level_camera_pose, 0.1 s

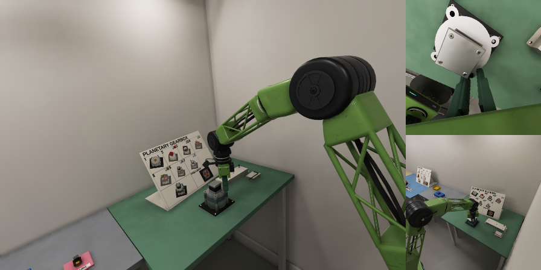R 50 478 778, 1 100 -1, 5 1 100, 15. Camera 548, -3 26 97, 99 11 0
R512619445501600499505501600015

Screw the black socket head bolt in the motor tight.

R511620443500600500505500600014
